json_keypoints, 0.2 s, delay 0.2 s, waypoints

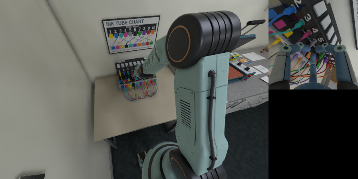R 626 16 1038, 77 -3 -63, 28 -88 38, 15, tips 0 -17 133, 13 7 133, -14 8 133. Base. Head -14 52. Camera 43 192 1556, 60 -15 -78, -25 -97 0
{"arm": {"points": [533.3, 19.3, 1114.4, 621.0, 31.9, 1031.5, 631.1, 0.7, 1045.1], "thumb": [0.0, -16.6, 133.2], "index": [12.5, 7.0, 132.6], "middle": [-14.1, 8.0, 133.2]}, "base": [0.0, 0.0, 0.000], "head": [-0.251, 0.899]}

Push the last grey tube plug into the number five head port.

{"arm": {"points": [474.2, -22.8, 1135.4, 567.8, 6.0, 1064.0, 581.0, -22.0, 1078.1], "thumb": [0.0, -14.7, 132.2], "index": [12.6, 7.1, 132.6], "middle": [-12.8, 7.0, 133.0]}, "base": [-0.1, 0.1, 0.000], "head": [-0.260, 0.895]}
